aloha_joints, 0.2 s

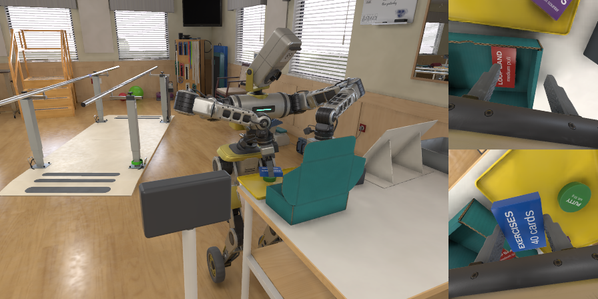R joints 114 41 -113 123 100 -63 8, 368 -93 896, 7 20 -98, -94 34 0, 58. L joints 114 22 -114 92 111 -75 59, 464 72 921, 4 -1 -100, 8 100 0, 69. Torso joints 328. Base. Camera 1340 -657 1399, -88 33 -35, 35 94 1
[1.997, 0.377, -1.988, 1.607, 1.939, -1.303, 1.024, 0.62, 1.986, 0.709, -1.968, 2.141, 1.748, -1.099, 0.134, 0.52, 0.328, 0.000, 0.000, 0.000]

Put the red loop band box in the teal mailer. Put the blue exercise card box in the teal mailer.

[2.040, 0.521, -1.987, 1.850, 1.893, -1.284, 0.979, 0.69, 2.023, 0.700, -1.967, 2.109, 1.764, -1.120, 0.283, 0.48, 0.328, 0.000, 0.000, 0.000]
